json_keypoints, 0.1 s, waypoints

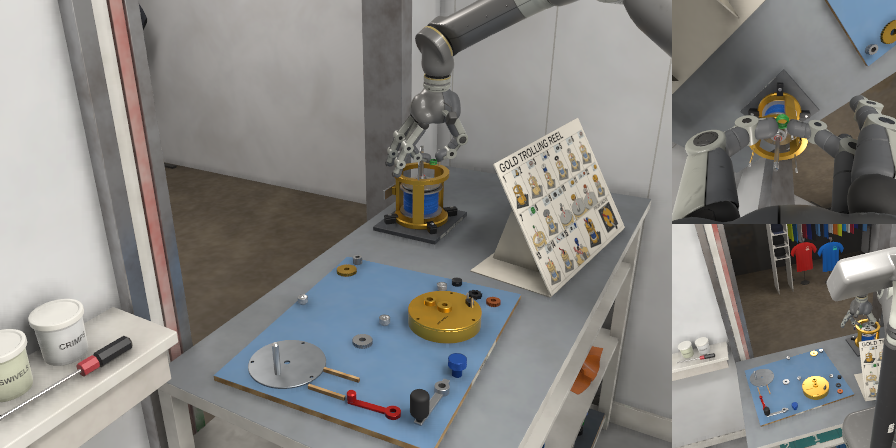R 740 -185 1013, 7 -7 -99, 71 70 0, 10, tips 0 -19 158, 30 95 176, 0 14 160, -30 94 176. Base. Camera 105 1147 1522, 52 -75 -41, -83 -55 -4
{"arm": {"points": [731.6, -177.1, 1132.5, 729.7, -196.0, 1013.1, 751.0, -174.8, 1013.2], "thumb": [0.0, -19.4, 157.8], "index": [30.3, 94.6, 176.4], "middle": [0.0, 13.9, 160.2], "ring": [-30.3, 94.0, 176.0]}, "base": [0.0, 0.0, 0.000]}

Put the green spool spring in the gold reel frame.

{"arm": {"points": [771.2, -223.4, 1152.9, 772.7, -239.0, 1033.5, 787.4, -225.3, 1033.6], "thumb": [0.0, -15.4, 155.9], "index": [30.3, 95.0, 176.1], "middle": [0.0, 7.0, 156.9], "ring": [-30.3, 94.1, 175.9]}, "base": [-0.4, 0.0, 0.000]}
